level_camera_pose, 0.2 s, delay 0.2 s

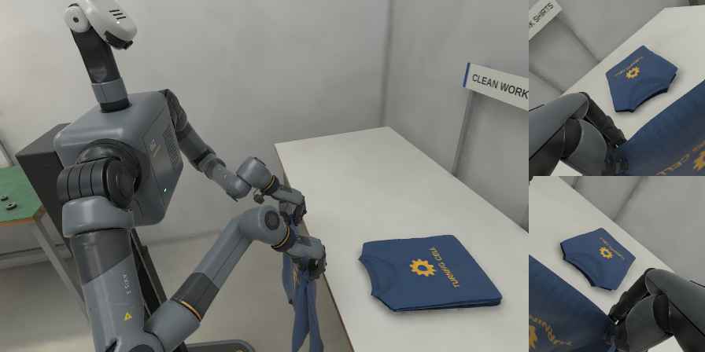R 48 639 589, 0 100 2, 99 0 14, 2, tips 19 34 124, 24 53 126, 6 52 124, -13 48 121. L 25 639 789, 1 100 0, -99 0 -12, 5, tips 13 -32 124, 24 -52 126, 6 -54 125, -13 -50 122. Base. Camera 1655, -5 51 86, 99 11 0
R512660397500600502599500514002t500500500i500500500m500500500r500500500 L506660447501600500401500488005t500500500i500500500m500500500r500500500 B500500500

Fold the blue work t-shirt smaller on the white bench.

R512671397500600502599500514000t501521492i499487494m500494497 L506671447501600499401501488000t507478492i499512495m500508496r501502498
